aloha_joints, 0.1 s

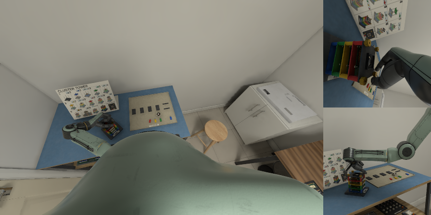R joints -54 29 63 -56 -103 37, 520 302 156, -8 -71 -70, 99 -11 0, 11, tips 19 34 149, 21 78 150, 8 51 87, -13 48 79. Torso joints 826. Base. Camera 97 -14 941, 52 -11 -85, -20 -98 0
[-0.947, 0.509, 1.101, -0.972, -1.798, 0.641, 0.10, 0.019, 0.034, 0.149, 0.021, 0.078, 0.150, 0.008, 0.051, 0.087, -0.013, 0.048, 0.079, 0.826, 0.000, 0.000, 0.000]

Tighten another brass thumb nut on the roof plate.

[-0.956, 0.480, 1.149, -0.981, -1.774, 0.597, 0.10, 0.020, 0.034, 0.149, 0.020, 0.078, 0.150, 0.008, 0.051, 0.088, -0.013, 0.048, 0.079, 0.826, 0.000, 0.000, 0.000]
